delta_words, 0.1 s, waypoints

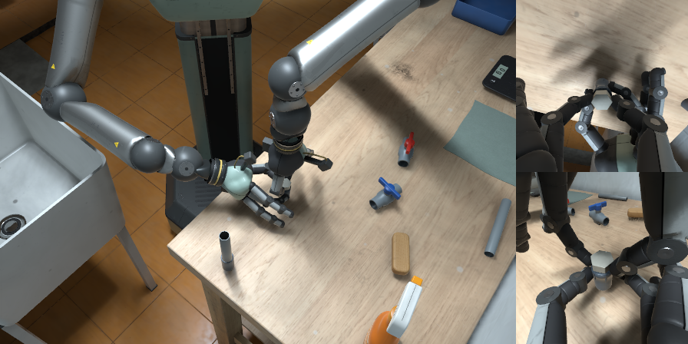R 57 888 569, 92 39 -3, -2 -4 -100, 21, tips 0 -19 144, 23 78 145, 0 19 146, -23 78 145. L 60 861 568, 0 100 1, -44 1 -90, 20, tips 0 20 144, 23 -100 131, 0 -18 146, -23 -100 131. Camera 940, 0 82 57, 100 0 0

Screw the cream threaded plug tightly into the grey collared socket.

R down 1 away 1 tipaway 0 close 14t500526487i500500500m500460477r500500500 L right 0 cw 34 close 15t500480491i500508507m500531485r500508507
